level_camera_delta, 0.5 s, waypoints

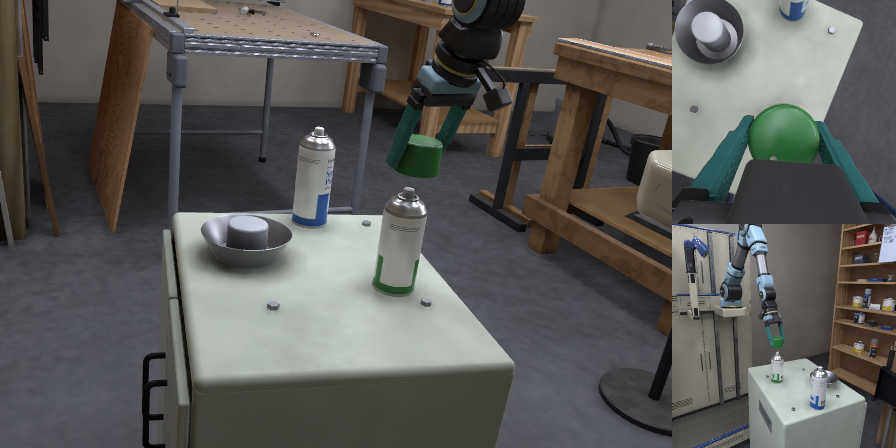R 146 267 957, -18 94 30, 85 0 53, 65. Camera 478, 4 37 93, 99 -12 0

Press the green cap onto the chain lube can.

R497518503500500501490
